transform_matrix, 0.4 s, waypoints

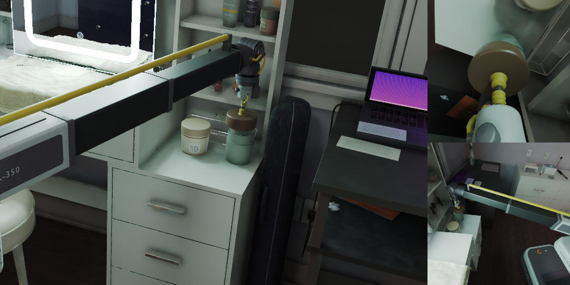R 546 928 162, 0 0 -100, -39 92 0, 0. Camera 541 -624 811, -4 90 -44, 99 9 9
matrix: -0.919 -0.393 0.000 0.546 -0.393 0.919 0.003 0.928 -0.001 0.002 -1.000 0.162; gripper: 0.000

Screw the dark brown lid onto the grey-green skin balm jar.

matrix: -0.920 -0.392 0.000 0.551 -0.392 0.920 0.002 0.946 -0.001 0.002 -1.000 0.142
